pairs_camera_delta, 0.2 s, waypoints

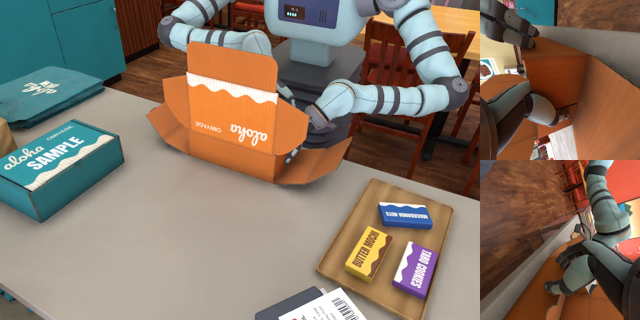R 103 -111 986, -18 94 29, 89 28 -35, 39, tips 12 13 105, 18 65 105, 3 65 105. L 109 1 903, -26 96 -6, 90 22 -38, 0, tips 12 -33 104, 18 -42 105, 4 -43 105. Base. Camera 1373, 1 -80 -60

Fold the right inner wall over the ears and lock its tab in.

R: position x=-6 y=-11 z=+5 rotation rx=+0.0 ry=+0.1 rz=+0.2 grip=+1 thumb thumb_x=+0 thumb_y=+0 thumb_z=+0 index index_x=+0 index_y=+0 index_z=+0 middle middle_x=-1 middle_y=+1 middle_z=+0 | L: position x=+1 y=+6 z=+3 rotation rx=-1.7 ry=-0.5 rz=+0.1 thumb thumb_x=+8 thumb_y=-34 thumb_z=-20 index index_x=-3 index_y=+25 index_z=-15 middle middle_x=+0 middle_y=+7 middle_z=-4
